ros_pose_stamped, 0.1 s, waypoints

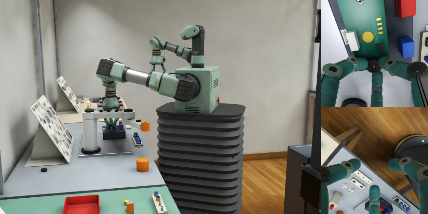R 422 -519 298, 0 1 -100, -69 72 1, 49, tips 0 -33 147, 28 16 146, -28 16 147. L 512 0 87, -1 1 -100, -66 -75 0, 18, tips 0 16 146, 14 -12 146, -16 -4 146. Base. Camera -338 1688 522, 31 -93 -18, -95 -31 -1
right_pose: {position: {x: 0.4216, y: -0.5188, z: 0.2979}, orientation: {x: -0.374, y: 0.927, z: 0.004, w: 0.001}}
right_gripper: {position: 0.0493}
right_thumb: {thumb_x: 0.0000, thumb_y: -0.0329, thumb_z: 0.1467}
right_index: {index_x: 0.0281, index_y: 0.0159, index_z: 0.1461}
right_middle: {middle_x: -0.0283, middle_y: 0.0165, middle_z: 0.1469}
left_pose: {position: {x: 0.5122, y: 0.0002, z: 0.0868}, orientation: {x: -0.935, y: 0.355, z: 0.004, w: 0.001}}
left_gripper: {position: 0.0182}
left_thumb: {thumb_x: 0.0000, thumb_y: 0.0161, thumb_z: 0.1462}
left_index: {index_x: 0.0135, index_y: -0.0124, index_z: 0.1462}
left_middle: {middle_x: -0.0164, middle_y: -0.0040, middle_z: 0.1462}
base: {forward: 0.0000, left: 0.0000, turn_left: 0.000}

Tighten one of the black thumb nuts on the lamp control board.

right_pose: {position: {x: 0.4214, y: -0.5181, z: 0.2982}, orientation: {x: -0.378, y: 0.926, z: 0.002, w: 0.000}}
right_gripper: {position: 0.0488}
right_thumb: {thumb_x: 0.0000, thumb_y: -0.0323, thumb_z: 0.1469}
right_index: {index_x: 0.0291, index_y: 0.0169, index_z: 0.1462}
right_middle: {middle_x: -0.0277, middle_y: 0.0159, middle_z: 0.1468}
left_pose: {position: {x: 0.5122, y: 0.0012, z: 0.0864}, orientation: {x: -0.909, y: 0.416, z: 0.004, w: 0.002}}
left_gripper: {position: 0.0000}
left_thumb: {thumb_x: 0.0000, thumb_y: 0.0000, thumb_z: 0.1375}
left_index: {index_x: -0.0042, index_y: 0.0068, index_z: 0.1333}
left_middle: {middle_x: 0.0098, middle_y: -0.0012, middle_z: 0.1328}
base: {forward: 0.0004, left: -0.0001, turn_left: -0.001}
